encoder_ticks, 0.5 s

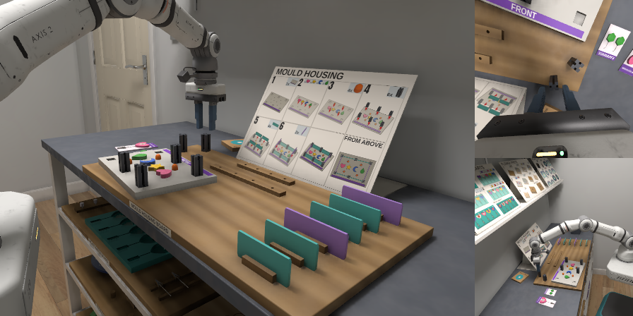R joints -41 56 53 0 70 8, 599 470 96, 0 -1 -100, -55 83 -1, 34. Torso joints 449. Camera 241 -497 305, 41 86 -29, 90 -43 2
1580,2689,2656,2044,2848,2136,34,449

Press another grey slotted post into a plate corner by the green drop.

1579,2693,2666,2044,2832,2136,30,449
